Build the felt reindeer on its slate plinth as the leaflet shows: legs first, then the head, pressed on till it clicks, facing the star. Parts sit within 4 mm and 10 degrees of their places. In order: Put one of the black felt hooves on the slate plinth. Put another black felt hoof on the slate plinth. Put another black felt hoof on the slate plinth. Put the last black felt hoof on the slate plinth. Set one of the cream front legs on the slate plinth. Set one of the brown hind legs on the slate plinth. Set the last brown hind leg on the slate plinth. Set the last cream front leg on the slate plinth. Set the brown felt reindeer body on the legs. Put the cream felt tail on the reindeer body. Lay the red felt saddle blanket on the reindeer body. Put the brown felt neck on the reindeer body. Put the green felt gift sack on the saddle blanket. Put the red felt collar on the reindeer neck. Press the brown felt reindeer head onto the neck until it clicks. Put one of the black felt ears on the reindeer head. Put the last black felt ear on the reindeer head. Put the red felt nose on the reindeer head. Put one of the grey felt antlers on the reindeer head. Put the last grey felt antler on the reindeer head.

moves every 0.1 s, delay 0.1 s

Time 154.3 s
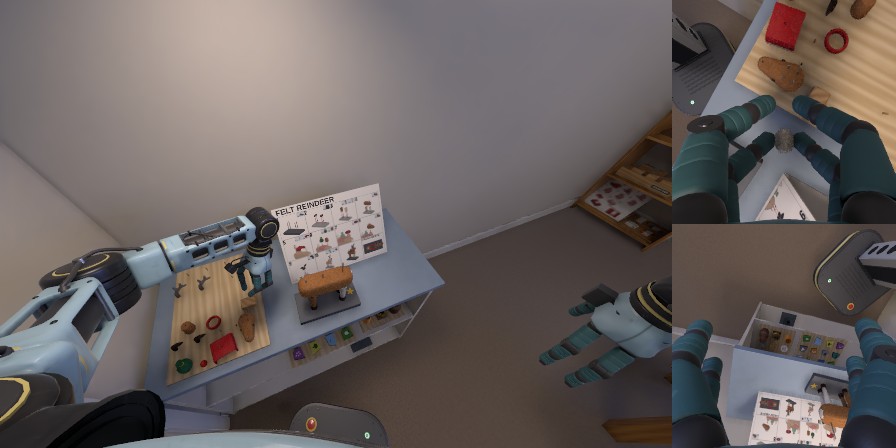C547 R607607285499600500420499439112t519434631i519566631m481566631r481434631e628565213 L447654334476591466417499556012t519514631i519485631m481485631r481515631e410585298

L570472500499475500500r500495498e537501521
L569472500500475499500r500495498e536494522
L566474500500476499500e536492521
L555482500500480499500m500505498r500495498
L540492500500485499500
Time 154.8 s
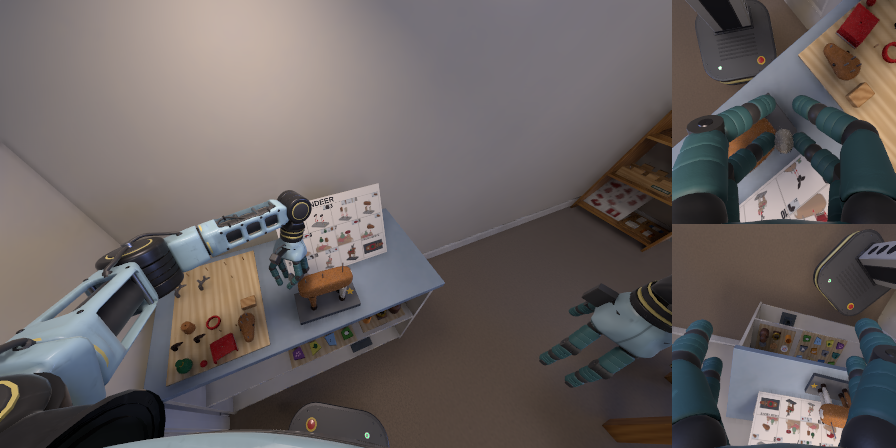C547 R607607285499600500420499439112t519434631i519566631m481566631r481434631e628565213 L474644335488591459404499527012t519514631i519485631m481485631r481515631e424585306

L523499500
R498499499
hold
Lm500506499r500495499
hold
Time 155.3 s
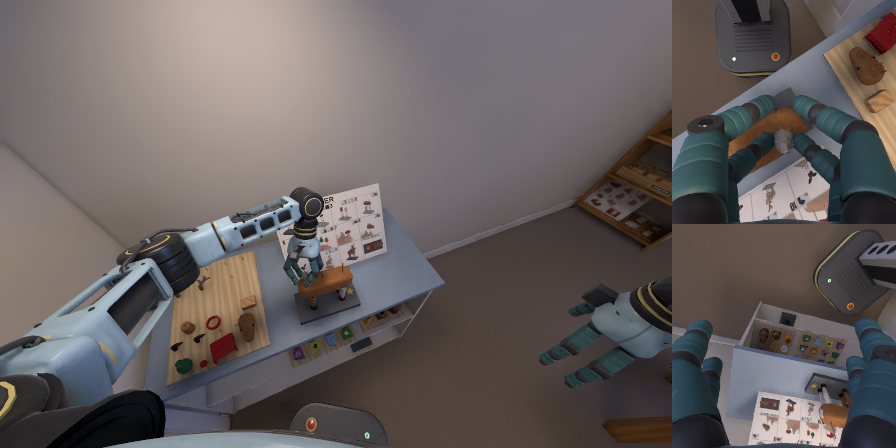C547 R607607285499600500420499439112t519434631i519566631m481566631r481434631e628565213 L480643335491591459402500519012t519514631i519485631m481485631r481515631e428585307

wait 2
Lr500494498
L498499498
L497499498
Lm500506498
hold
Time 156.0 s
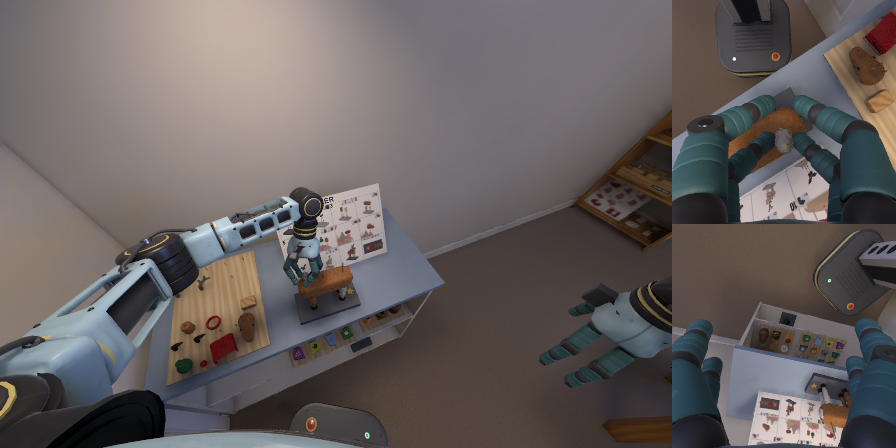C547 R607607285499600500420499439112t519434631i519566631m481566631r481434631e628565213 L480643335492591459402500519012t519514631i519485631m481486632r481515631e427585307

Lm500506497
hold
hold
Lm500505498
hold
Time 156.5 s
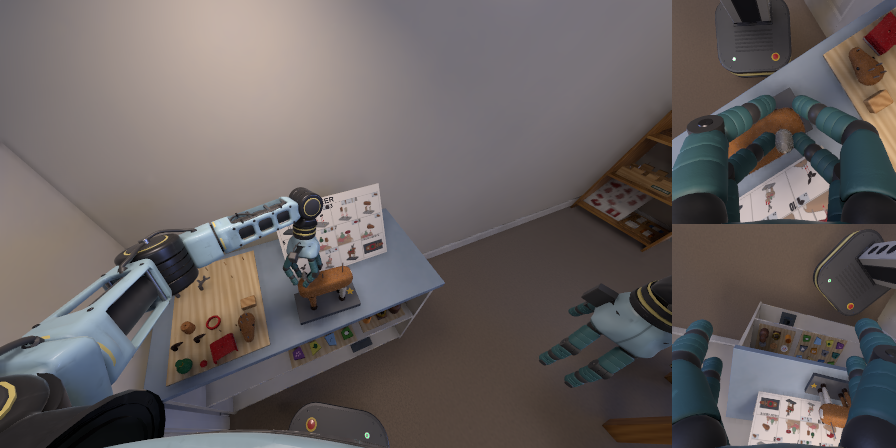C547 R607607285499600500420499439112t519434631i519566631m481566631r481434631e628565213 L479643335492591459402500519012t519514631i519485631m481486631r481515631e427585307

L499501499501500500500
L498504498504499499500
L497507497506499499500
L498509497
L498510498503500499500r500493498
L498511499
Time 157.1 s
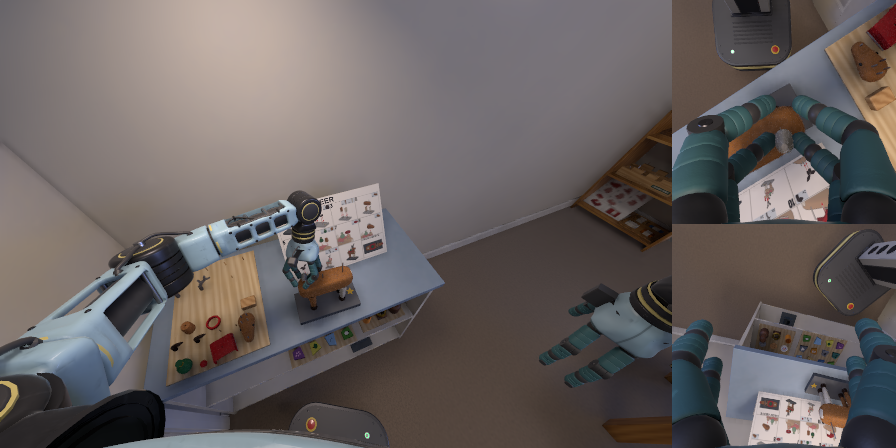C547 R607607285499600500420499439112t519434631i519566631m481566631r481434631e628565213 L479646335493593463402499519012t519514631i519485631m481486631r481515631e425586306

L499512499
L499512499
L499511499
Lr500494497
hold
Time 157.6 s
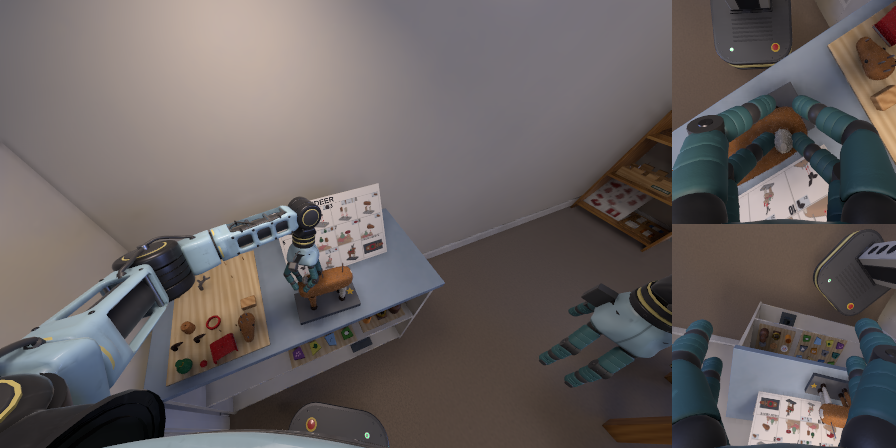C547 R607607285499600500420499439112t519434631i519566631m481566631r481434631e628565213 L479650335493593464402500519012t519514631i519485631m481485631r481514631e426587305

hold
Lr500495498
Lm500506498
L499500499
Lt500507500i500493500m500498499r500503499
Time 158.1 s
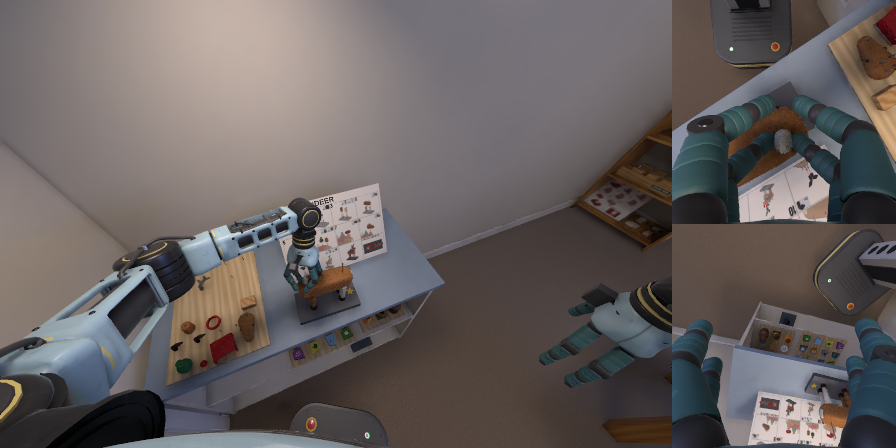C547 R607607285499600500420499439112t519434631i519566631m481566631r481434631e628565213 L479651335493593464402500519012t519514631i519485631m481485631r481514630e426588305

Lm500497499r500505499
Lm500496499r500505499
Lm500496500r500505501
Lt500501500m500496501
Lm500497501r500503501
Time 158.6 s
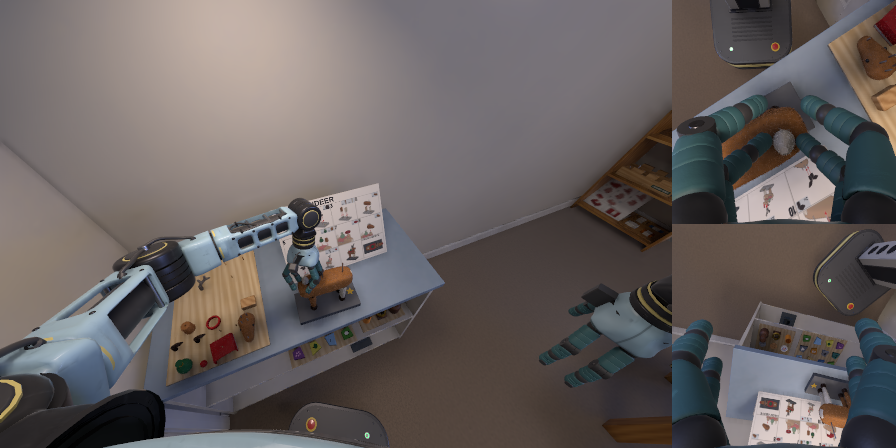C547 R607607285499600500420499439112t519434631i519566631m481566631r481434631e628565213 L479651335493593464402500519026t519521631i519479631m481481630r481520630e426588305

L499495499
L499486499
L499477499
L499472499
L499474499
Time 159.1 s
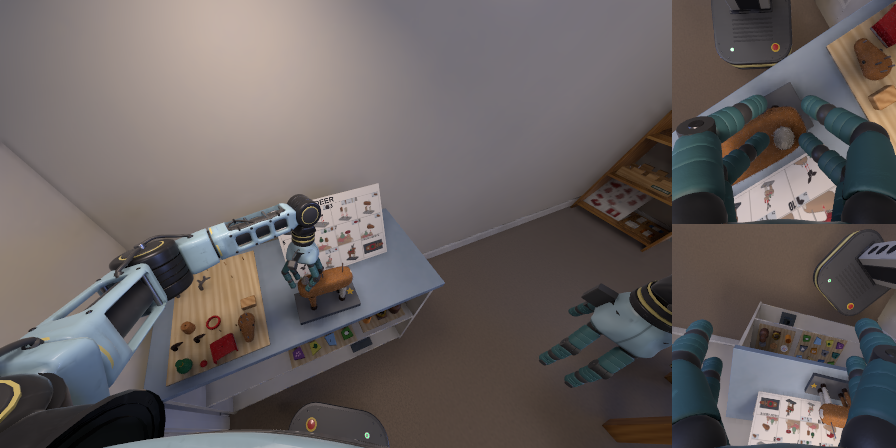C547 R607607285499600500420499439112t519434631i519566631m481566631r481434631e628565213 L479645335493593464402500519027t519522631i519479631m481479631r481522631e424586305

hold
L499491499
hold
hold
hold
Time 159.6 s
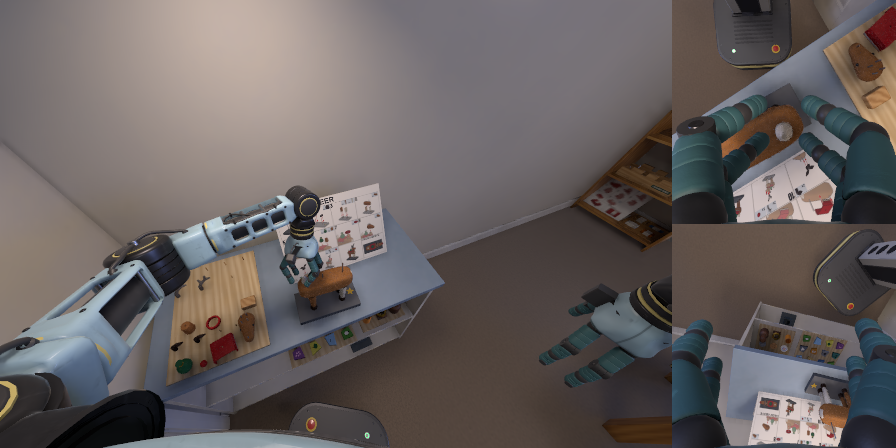C547 R607607285499600500420499439112t519434631i519566631m481566631r481434631e628565213 L479641335493593464402500519027t519522631i519479631m481479631r481522631e424585306

L499489499t500505500i500495500m500495500r500505500
L499478499t500517500i500483500m500483500r500517500e496486505
L499463499t500521500i500478500m500478500r500522500e494475509
L499454499e493465512
L499447499r500510500e493460512
L499446499t500503500e494458511
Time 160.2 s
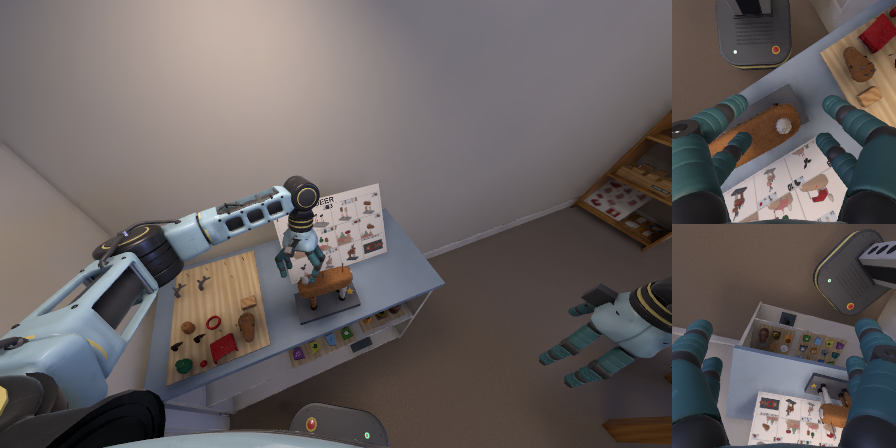C547 R607607285499600500420499439112t519434631i519566631m481566631r481434631e628565213 L479630335493593464402500519067t519542631i519459632m481459631r481542631e421576309

L499451499e497462509
L499460499e499467507
L499473499e500479504
Le500488502
hold
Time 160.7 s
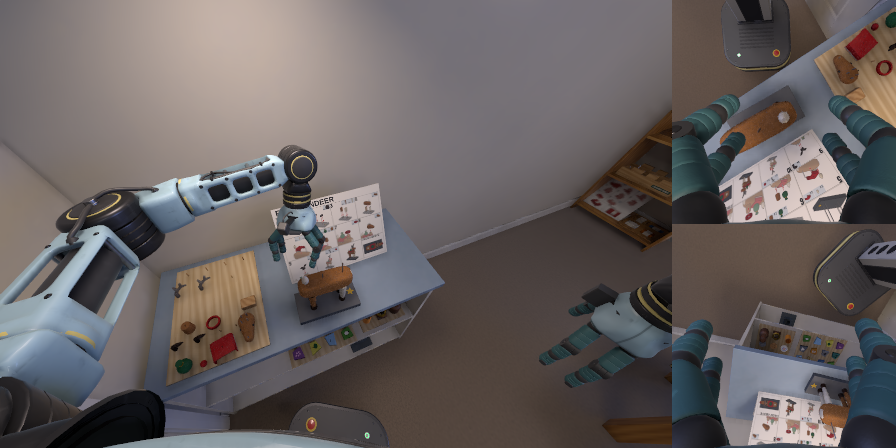C547 R607607285499600500420499439112t519434631i519566631m481566631r481434631e628565213 L479614335493593464402500519071t519544631i519456631m481457631r481544631e420564311

hold
hold
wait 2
L502501498501501499500
L507504497501503496500e504510500
L515507496502506493500e507520499
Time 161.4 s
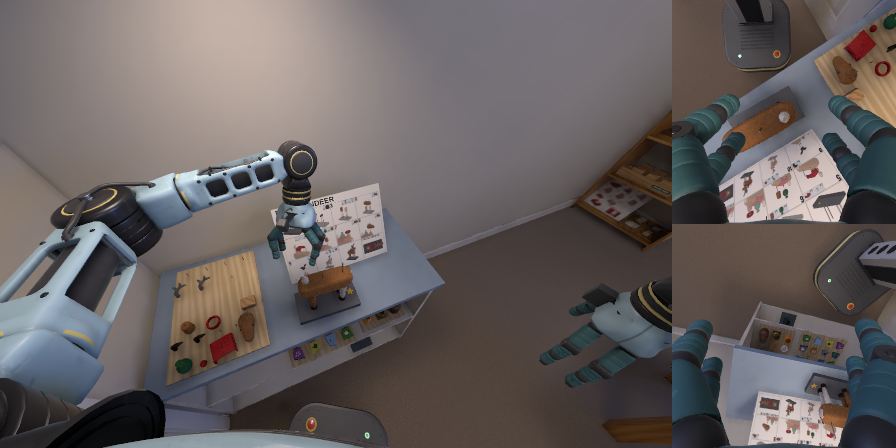C547 R607607285499600500420499439112t519434631i519566631m481566631r481434631e628565213 L480613335493593464402501520071t519544631i519456631m481457631r481544631e420564311

L522510496504508490500e509530497
L527512496505508487500e511539494
L531514496507508483500e511547489
L531514498508505480500e512555483
L527515501509502478500e512561475
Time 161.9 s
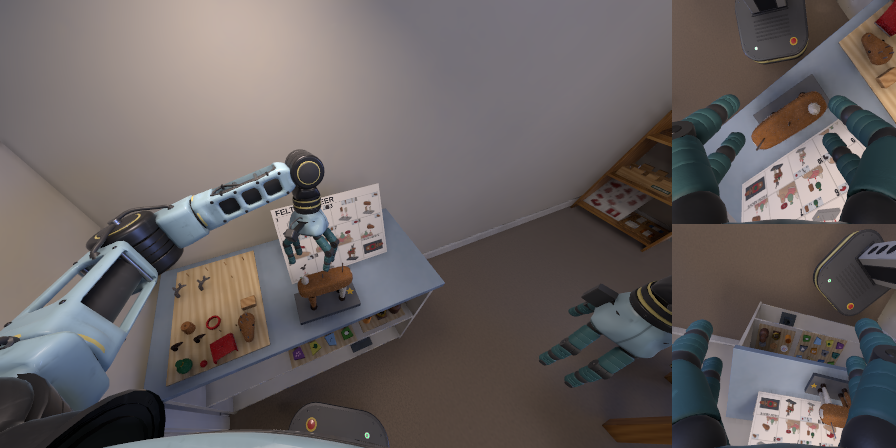C547 R607607285499600500420499439112t519434631i519566631m481566631r481434631e628565213 L491618334507595471406516531071t519544631i519456631m481456631r481544631e424579308

L518518506509496477500e511565466
L504522511509490479500e510567456
L485530515508483481500e509566446
L463539516506476486500e508563437
L440551512504470492500e506557428
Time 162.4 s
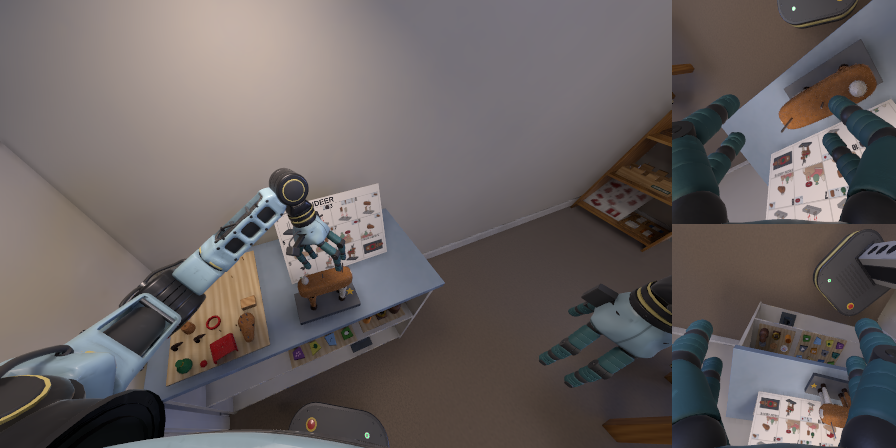C547 R607607285499600500420499439112t519434631i519566631m481566631r481434631e628565213 L493627339536592484411539522072t519544631i519456631m481456631r481544631e428605292

L417562502501466500500e505549422
L398571487498464507500e503539418
L385575468494464514500e502529418
L379573450490466519500e502520420
L381565435488469521500e501512426
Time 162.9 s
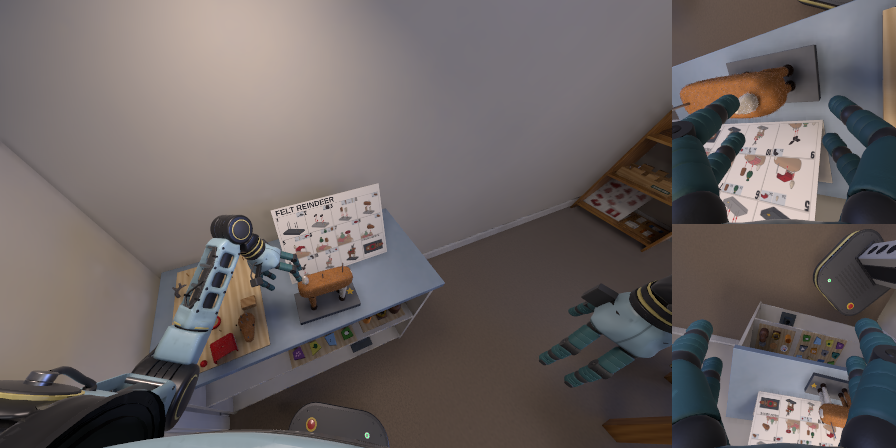C547 R607607285499600500420499439112t519434631i519566631m481566631r481434631e628565213 L456653334535594499408534478072t519544631i519456631m481456631r481544631e430620261

L389554427487473522500e501505434
L403541427487478521500e500500443
L421528434488483519500e500497456
L443517448490488515500e500496469
L465509467493493510500e500497482
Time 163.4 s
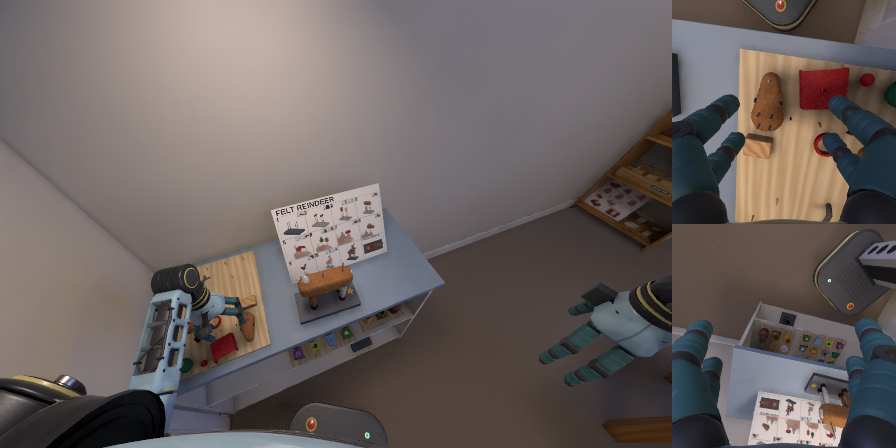C547 R607607286499600500420499439112t519434631i519566631m481566631r481434631e629564214 L420669308513599490415506448072t519544631i519456631m481456631r481544631e431621239

hold
L494501494
hold
hold
hold
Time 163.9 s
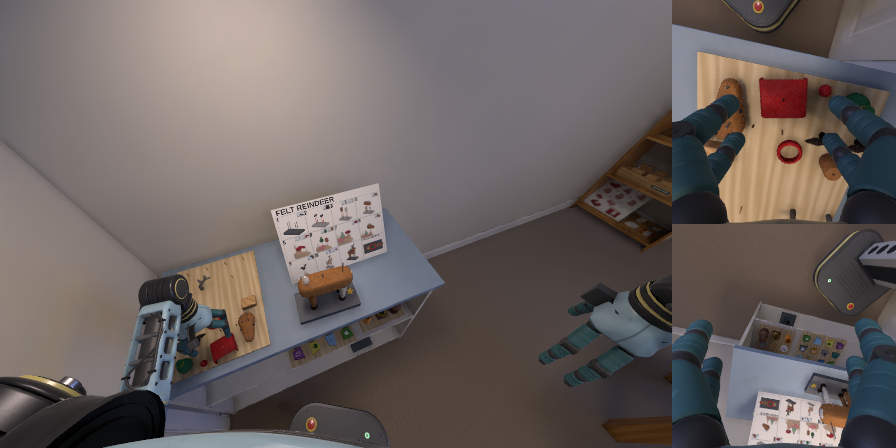C547 R607607286499600500420499439112t519434631i519566631m481566631r481434631e628564213 L415670303508599487416500445072t519544631i519456631m481456631r481544631e431620237

hold
hold
L500500500
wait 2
L500500499
hold
L500500499
hold
L500501500
L500509500
L499519499
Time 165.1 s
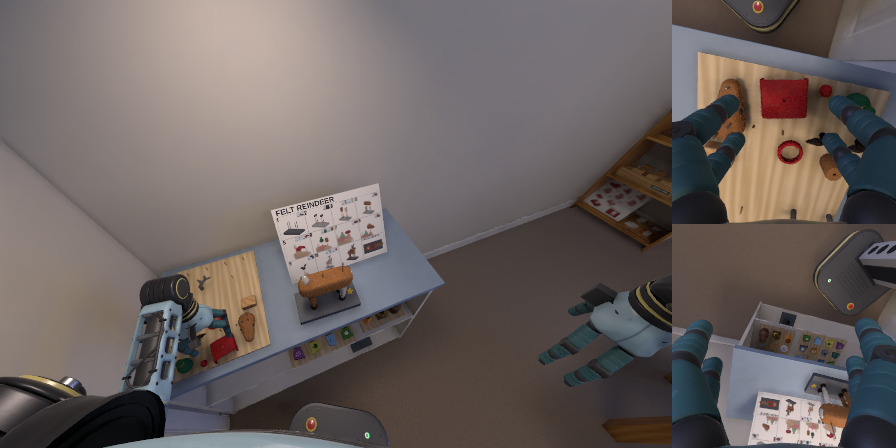C547 R607607286499600500420499439112t519434631i519566631m481566631r481434631e628564213 L416671303508599487416500445072t519544631i519456631m481456631r481544631e431620237

L499531499
L499540499
L499540500
L499535500
L499524500
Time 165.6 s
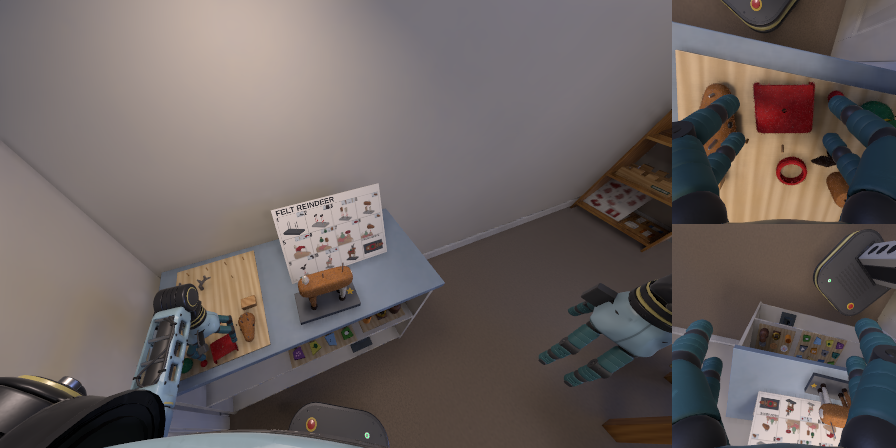C547 R607607286499600500420499439112t519434631i519566631m481566631r481434631e628565213 L416685304509599486416500445072t519544631i519456631m481456631r481544631e431621238

L499513499
hold
hold
hold
hold
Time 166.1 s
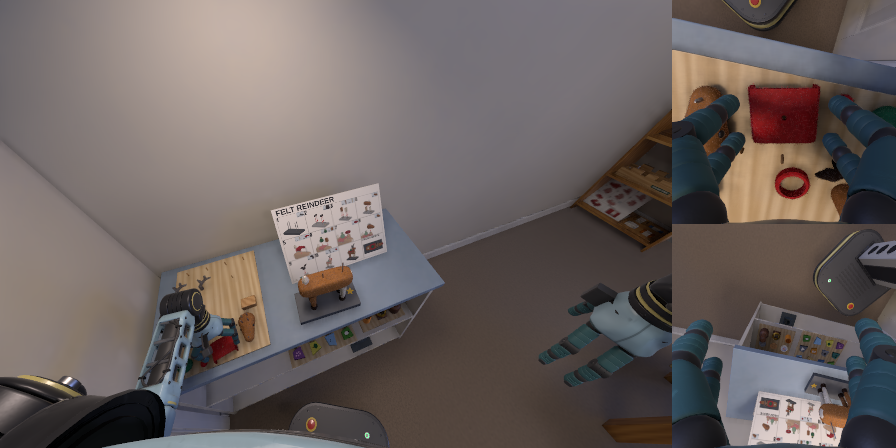C547 R607607286499600500420499439112t519434631i519566631m481566631r481434631e628564213 L416688303508599487416500445072t519544631i519456631m481456631r481544631e431621238

L500507499500499500500
L500513499500498500500
L500519499
L499518499
L499514499
hold
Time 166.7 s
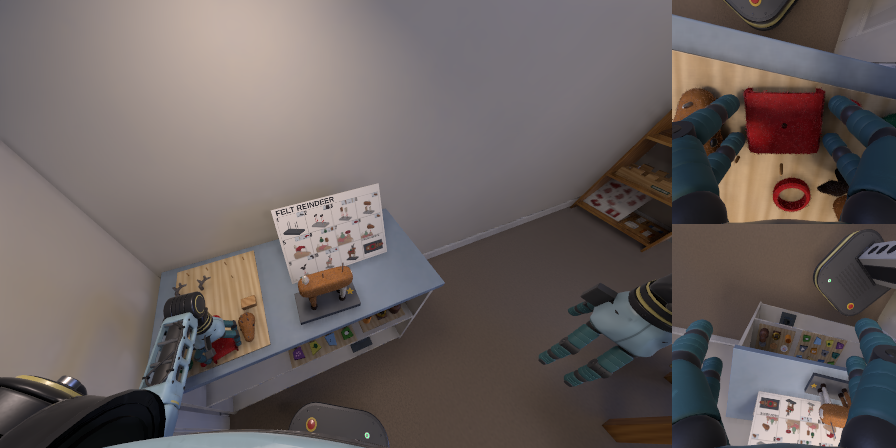C547 R607607286499600500420499439112t519434631i519566631m481566631r481434631e628564213 L416693303509599487417500444072t519544631i519456631m481456631r481544631e432621239

hold
hold
hold
Lt500489500i500511500m500512500r500488500
hold
Lt500493500i500511500m500507500r500493500
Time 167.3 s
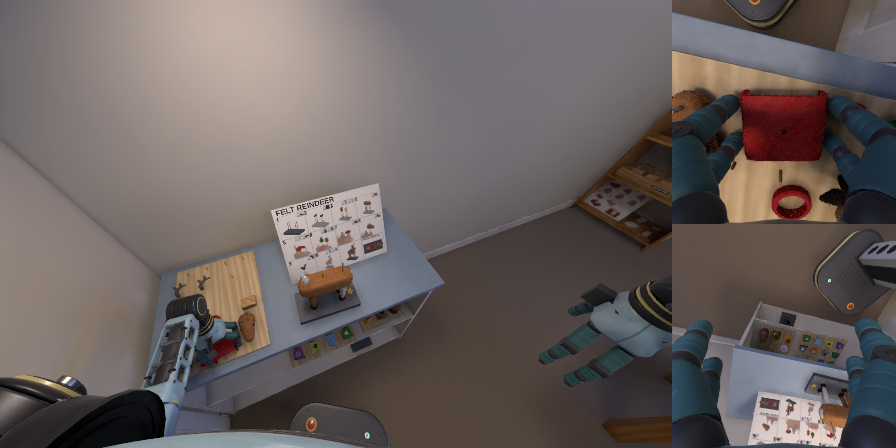C547 R607607286499600500420499439112t519434631i519566631m481566631r481434631e628564213 L416695303508599487417500444065t519540632i519459632m481459631r481541631e432621240

Lt500501500i500502500m500502500r500499500
L500494499
L500485499m500502500
L500472499e502500494
L499460500
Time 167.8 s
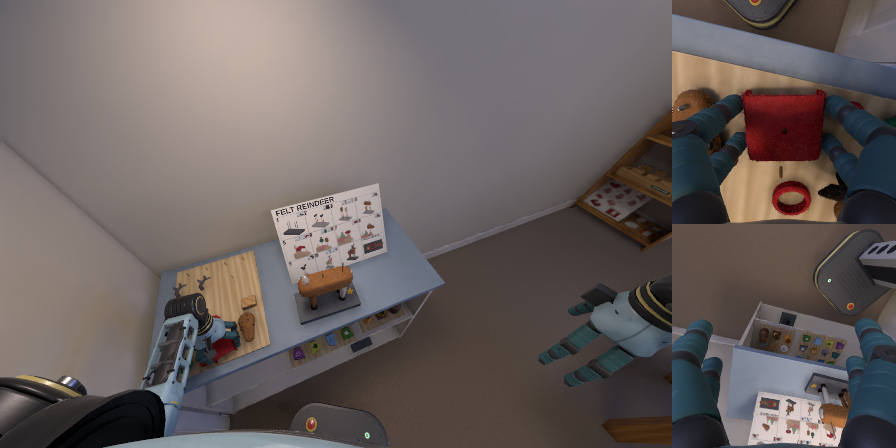C547 R607607286499600500420499439112t519434631i519566631m481566631r481434631e628564213 L416691303508599487417500444064t519540632i519460632m481461631r481540631e432621238

L499452499
L499448499
L499450499
L499457499
L499469499
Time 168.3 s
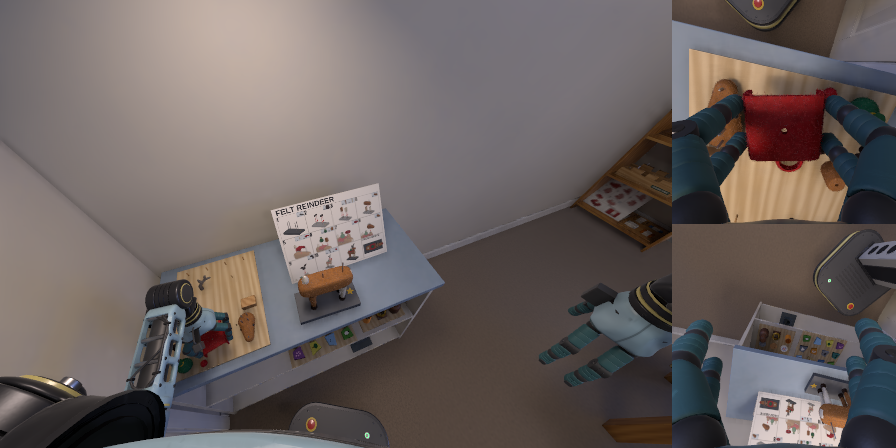C547 R607607286499600500420499439112t519434631i519566631m481566631r481434631e628564213 L416672303508599488417500444064t519540632i519460632m481461631r481540631e431620236

L499482499
hold
hold
hold
hold
hold
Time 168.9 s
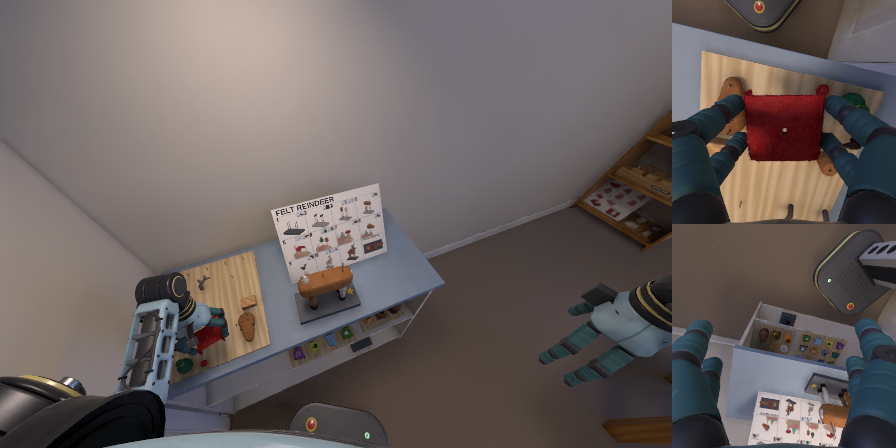C547 R607607286499600500420499439112t519434631i519566631m481566631r481434631e628564213 L416668303509599487417500444064t519540632i519460632m481461631r481540631e430620237

L502499502
L509497510500499500500
L519493523500497500500e499502520
L531488537500495500500e497502532
L542482549501493500500e495501543
L554475557501492499500e496499554
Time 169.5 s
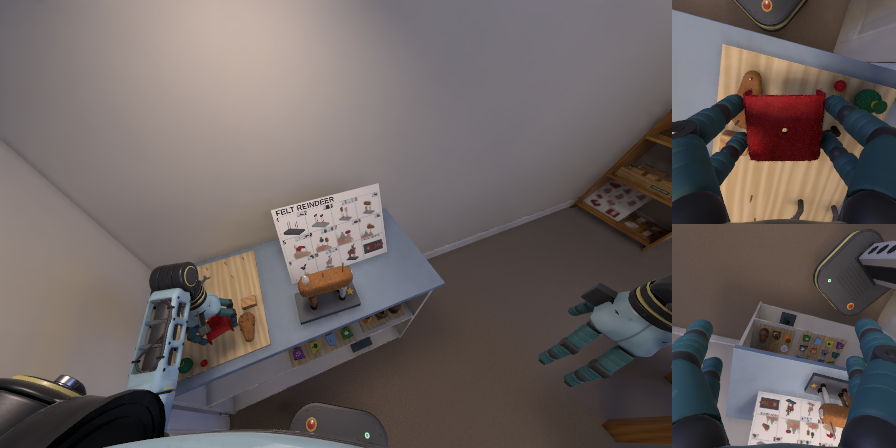C547 R607607286499600500420499439112t519434631i519566631m481566631r481434631e628565213 L424665313509599487420499440064t519540632i519460632m481461631r481540631e429621245

L563467561501490499500e495494563
L571460561501489499500e490487570
L576453558500488499500e487478575
L581448552500487499500e489470578
L585443544500485499500e497462578
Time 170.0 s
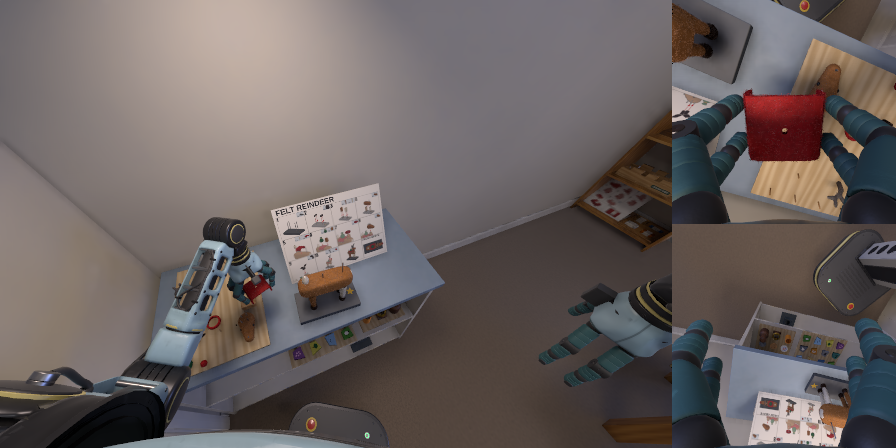C547 R607607286499600500420499439112t519434631i519566631m481566631r481434631e628565213 L451649337510599489429499430064t519540632i519460632m481461631r481540631e426616272

L590438536500483499500e508457576
L596432525500478498500e520453571
L597432512501472498500e528454561
L586440498501467498500e521456548
L564456489501464498500e505458536
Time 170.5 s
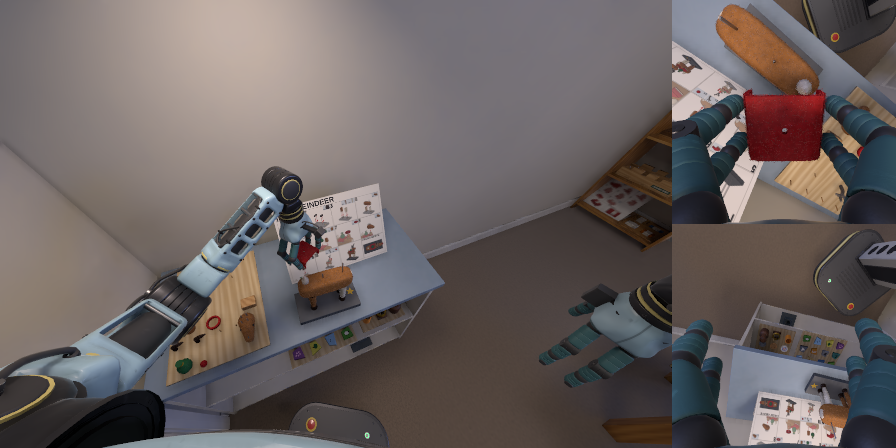C547 R607607285499600500420499439112t519434631i519566631m481566631r481434631e628565212 L488625347512599493454499411064t519540632i519460632m481461631r481540631e432599299

L539472485500462498500e487459526
L517485485500460497500e474460518
L502494488499460497500e468462512
L492499491499462498500e467465507
L488501494499467498500e469469503
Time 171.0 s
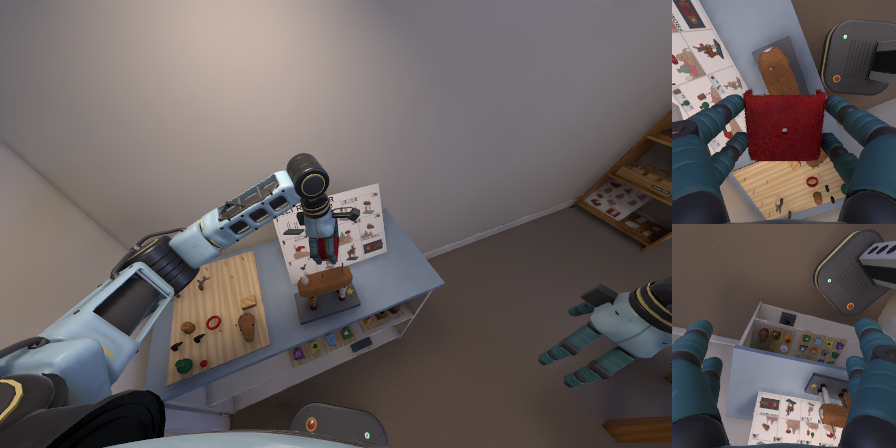C547 R607607285499600500420499439112t519434631i519566631m481566631r481434631e628565213 L497618343515599501504501400064t519540632i519460632m481461631r481540631e424583307

L486501497499472498500t500498500m500502500r500498500e475474501
L488501498499479498500e481480500
L491500498499486499500e487487499
hold
L497500499500497500500i500501500
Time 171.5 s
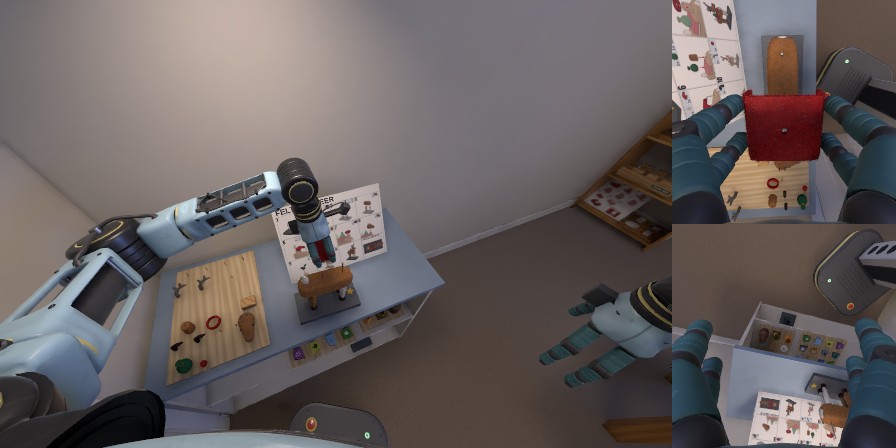C547 R607607285499600500420499439112t519434631i519566631m481566631r481434631e628565213 L493619343515599505532500405063t519539632i519460632m481461631r481540631e417576307

hold
hold
L499499499
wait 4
L498499498
hold
hold
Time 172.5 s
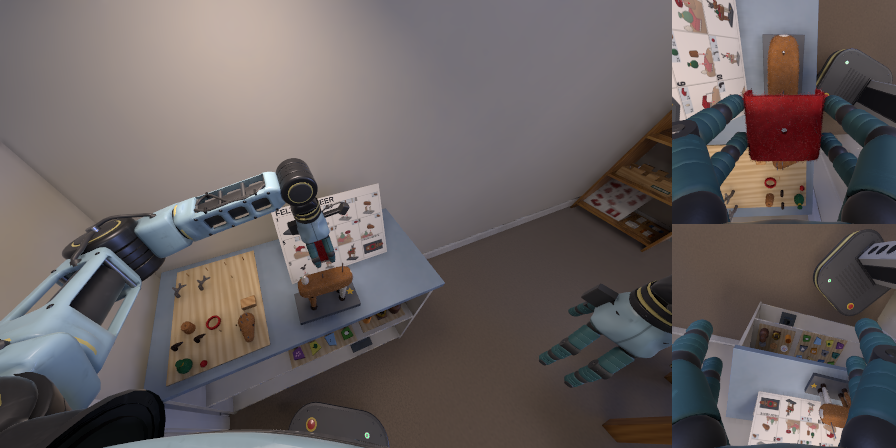C547 R607607285499600500420499439112t519434631i519566631m481566631r481434631e628565213 L493619342515599505533500406062t519539632i519460632m481461631r481540631e416576306

hold
L499502499
L499512500
L499525500
L499538499
L499548499
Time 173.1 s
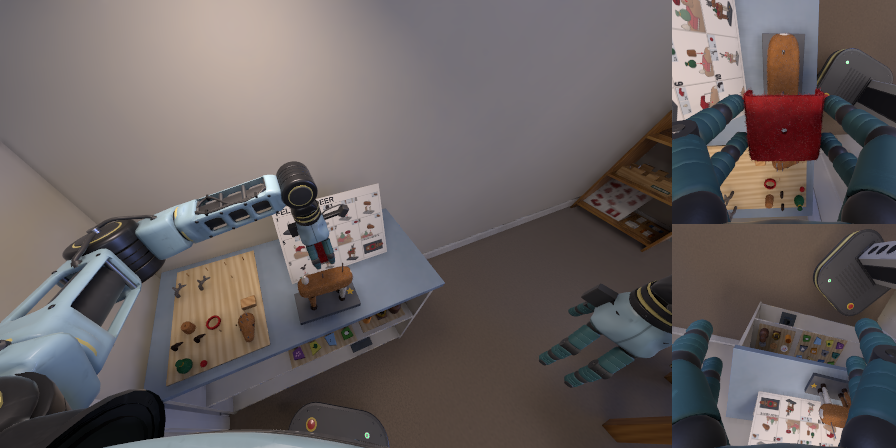C547 R607607285499600500420499439112t519434631i519566631m481566631r481434631e628565213 L493623343515599505533500406062t519539632i519460632m481461631r481539631e416578306

L498553499
L498555499
L498550499
L498543498
L498528499
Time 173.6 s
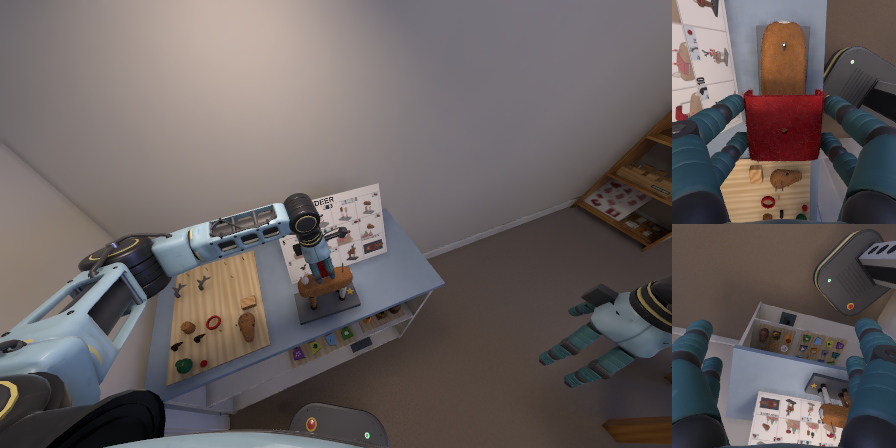C547 R607607285499600500420499439112t519434631i519566631m481566631r481434631e628565213 L493643343515599504533499406062t519539632i519461632m481461631r481539631e418585303

L498515499
hold
L499501499
hold
hold
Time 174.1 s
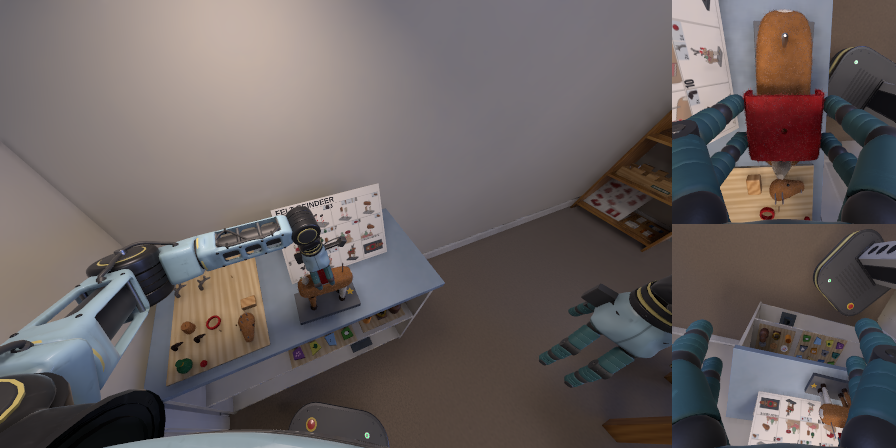C547 R607607285499600500420499439112t519434631i519566631m481566631r481434631e628565213 L492649343515599505533500406062t519539632i519461632m481462631r481539631e418587302

L500503500500501500500
L500507500500502501500
L500510500
L500510500501502500500
L499510499
L499510499
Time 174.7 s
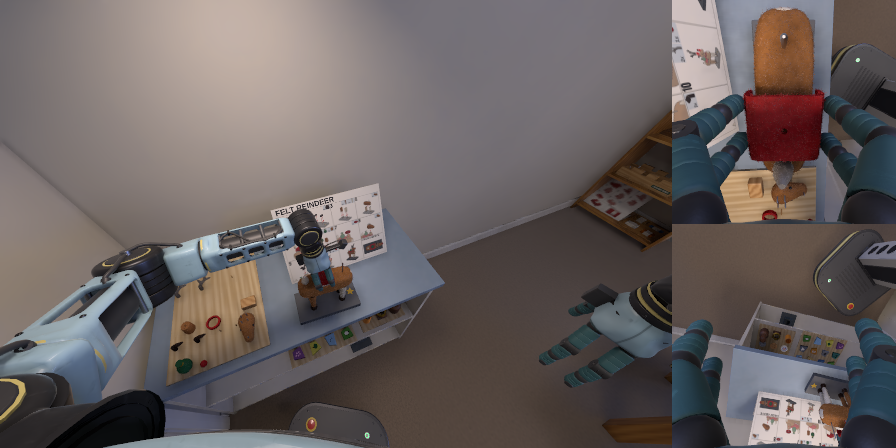C547 R607607285499600500420499439112t519434631i519566631m481566631r481434631e628565213 L493652343514599505531500405062t519539632i519461632m481462631r481539631e419588302

L498511499500500500500
L499512499e503501501
L499512499
L499511499
hold
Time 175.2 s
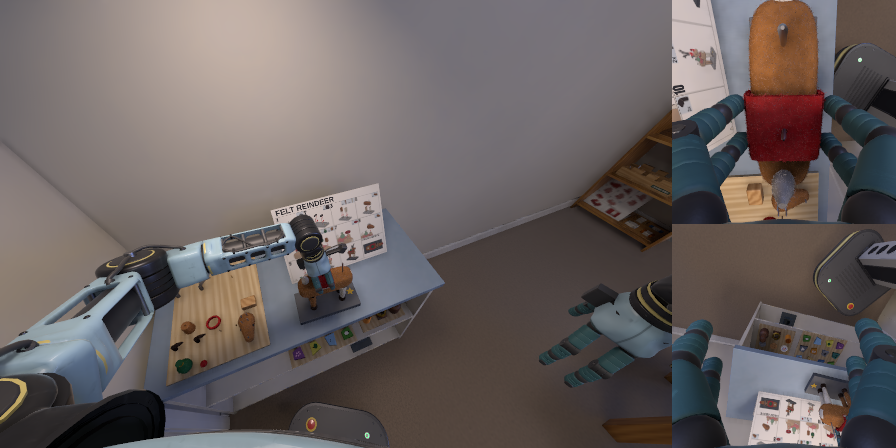C547 R607607285499600500420499439112t519434631i519566631m481566631r481434631e628565213 L493657343514599505531500405062t519539632i519461632m481462631r481539631e420589302

L499504499
hold
hold
hold
Lt500500499m500501500
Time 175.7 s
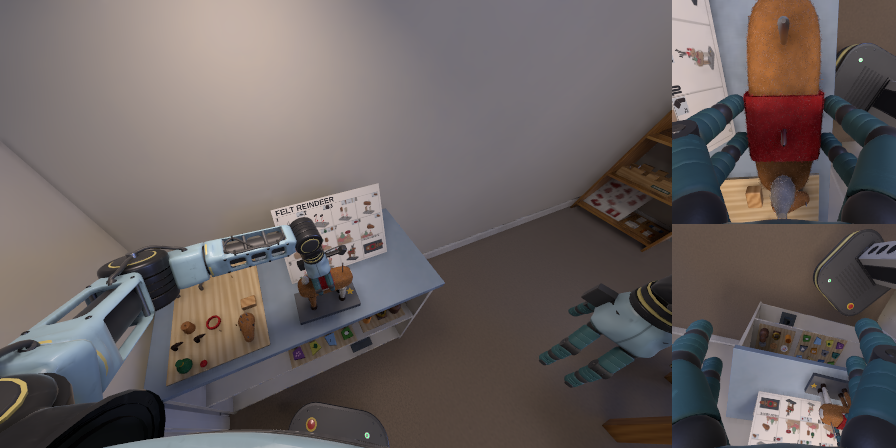C547 R607607285499600500420499439112t519434631i519566631m481566631r481434631e628565213 L493658343514599505531500405062t519539632i519461632m481462631r481539631e420589302

Lt500503500i500497500m500497500r500502500
Lt500506500i500494500m500494500r500505500
Lt500506500m500493500r500506500
Lm500494500
Lt500502500
L499495499
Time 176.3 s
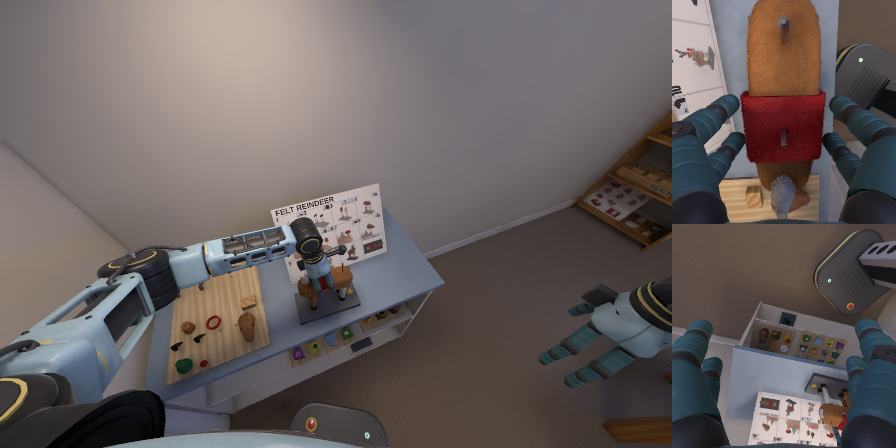C547 R607607285499600500420499439112t519434631i519566631m481566631r481434631e628565213 L493658343514599505531500405073t519545631i519455632m481455631r481545631e420589302

L499487499
L499479499
L499475499
L499479499
L499486500
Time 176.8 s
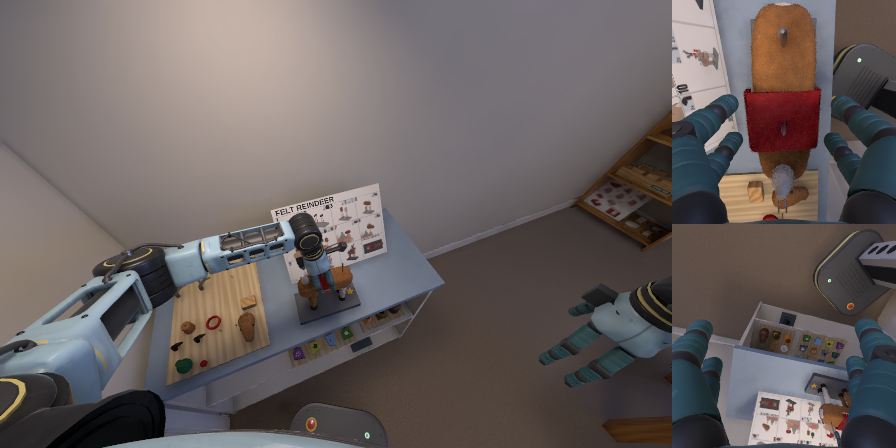C547 R607607285499600500420499439112t519434631i519566631m481566631r481434631e628565213 L493651343514599505531500405075t519546631i519455632m481454631r481545631e419587302

hold
hold
hold
hold
L499489498t500489500i500510500m500511500r500489500
L495480498500503499500
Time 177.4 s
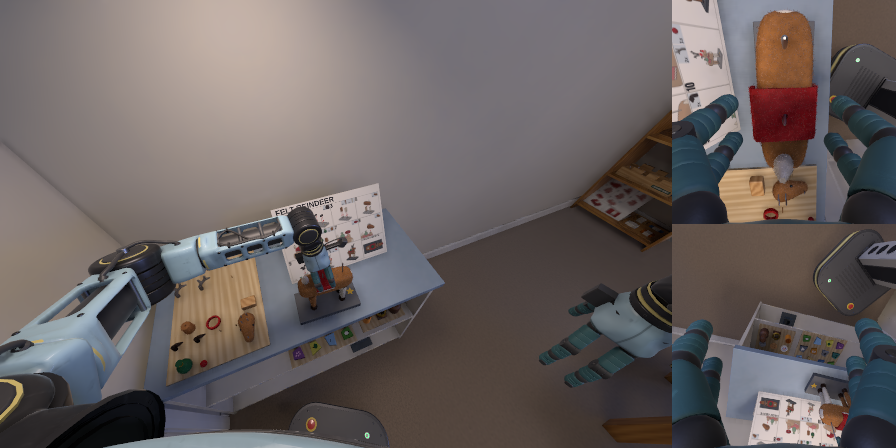C547 R607607285499600500420499439112t519434631i519566631m481566631r481434631e628565213 L493649343514599505531500405074t519546631i519455632m481454631r481545631e418586303

L479481495500514498500t500489500i500510500m500511500r500489500
L460491491499526496500t500499500i500502500m500502500r500499500
L444504488499537494500t500498499i500503499m500503499r500497499
L436513485498542493500t500495500i500505500m500505500r500495500
L433518485498545492500t500495500
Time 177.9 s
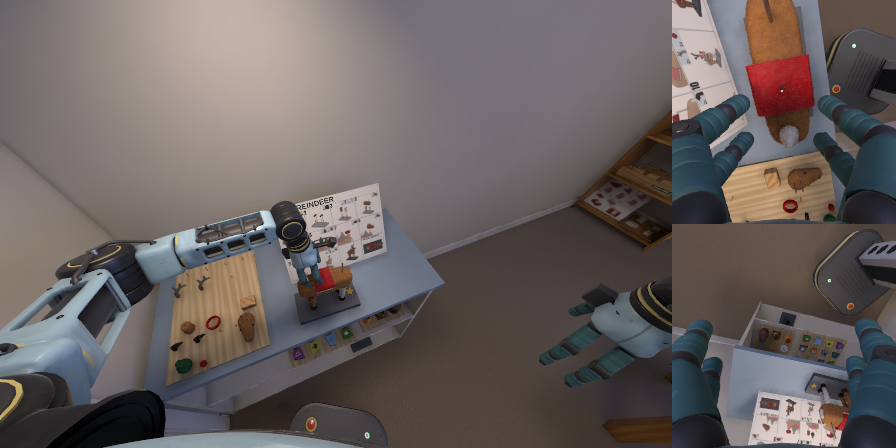C547 R607607285499600500420499439112t519434631i519566631m481566631r481434631e628565213 L481646340519598500504499400053t519534631i519465631m481465631r481535631e405582296

L433520485497546492500t500499500i500502500m500502500r500498500
L434520486497546493500t500498499i500504499m500503499r500497499
L434521485496546494500t500499500i500501500m500501500r500499500
L434521485495546494500t500498500i500503500m500503500r500497500e486492488
L434521485494546495500i500501500m500501500r500499500e491494492
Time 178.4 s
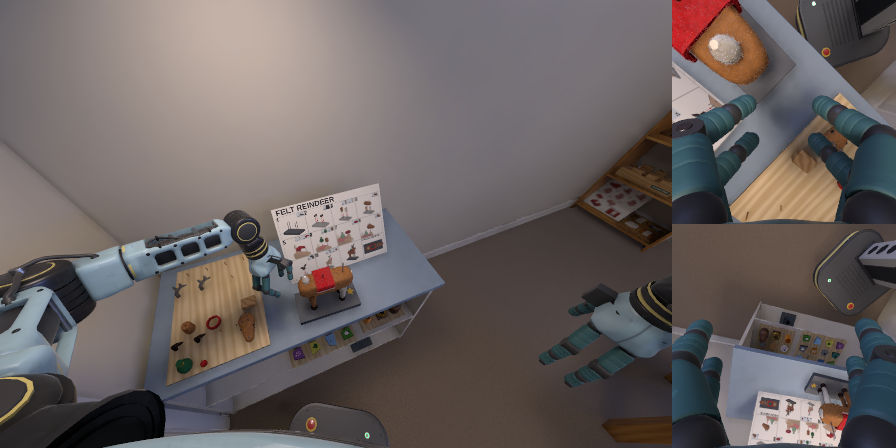C547 R607607285499600500420499439112t519434631i519566631m481566631r481434631e628565213 L456653334524596482445498417043t519530631i519470631m481470631r481530631e395579287

L434520485494546495500e496497497
L435520485493546496500i500499500r500501500
L435520485493546497500
L436521484493546498500
L436521484493546499500
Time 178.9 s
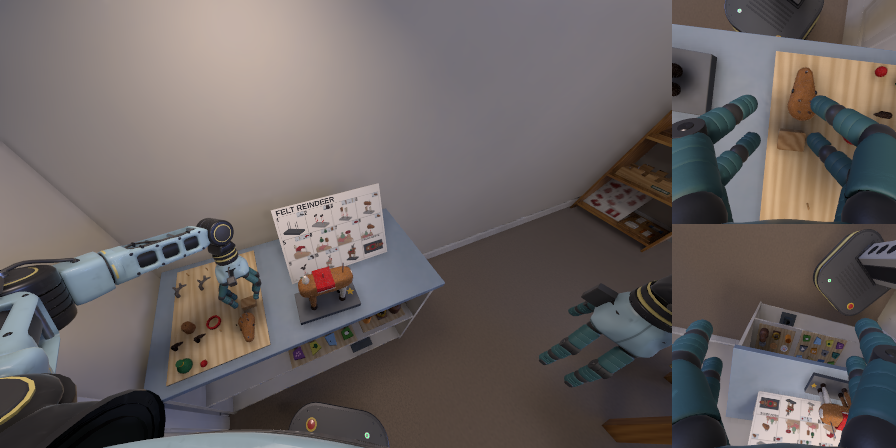C547 R607607285499600500420499439112t519434631i519566631m481566631r481434631e629565213 L430662328513592463406499465042t519529631i519470631m481471631r481529631e394578286

L436521484492547500500
L436521484492547502500
L436521484492547503500
L436521484493547503500t500501500
L436521484493547504500
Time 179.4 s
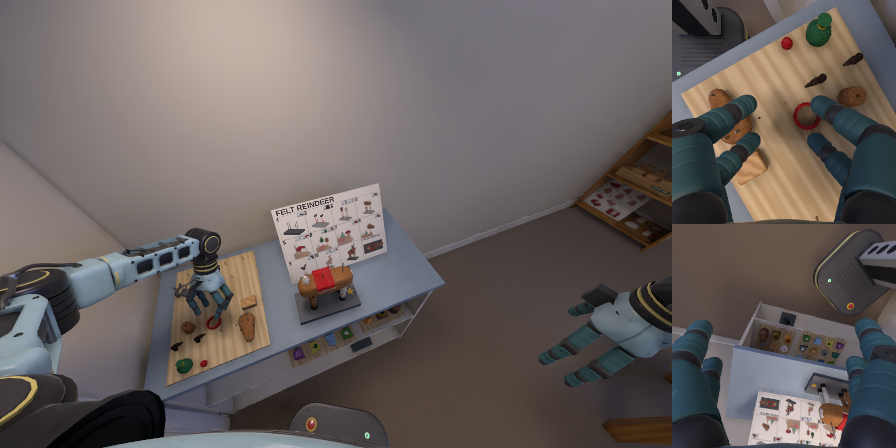C547 R607607285499600500420499439112t519434631i519566631m481566631r481434631e628565213 L404670321486587453403499526043t519529631i519470631m481471631r481530631e394580285

L437521484493546504500
L440521484494544504500
L454523488496534504500e498503496
L471524492498522503500
L487519496499512502500
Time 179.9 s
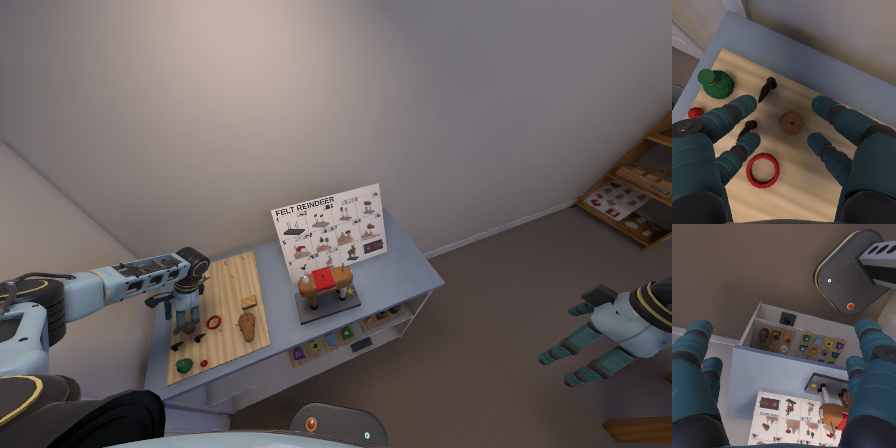C547 R607607286499600500420499439112t519434631i519566631m481566631r481434631e629565213 L381679316459582461432500573043t519530631i519470631m481471631r481530631e393581283

hold
hold
hold
hold
L500500499
